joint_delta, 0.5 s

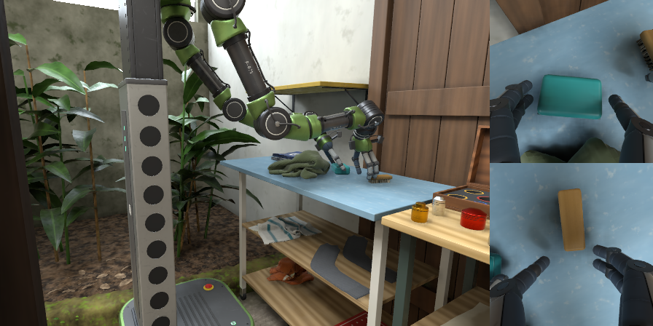R joints 16 18 82 40 -88 91, 627 -302 838, 20 -6 -98, -31 -95 0, 65, tips 0 -42 145, 12 40 146, -12 40 146. L joints -23 31 57 49 -70 56, 674 -125 836, 48 -31 -82, -54 -84 0, 115, tips 0 66 145, 12 -66 147, -12 -66 147. Torso joints 634. Base. Camera -284 -1055 1073, 46 87 -18, 88 -47 0

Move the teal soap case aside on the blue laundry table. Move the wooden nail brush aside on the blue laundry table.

R502519472500507495501t500500500i500500500m500500500 L501501498501500499499t500500500i500500500m500500500
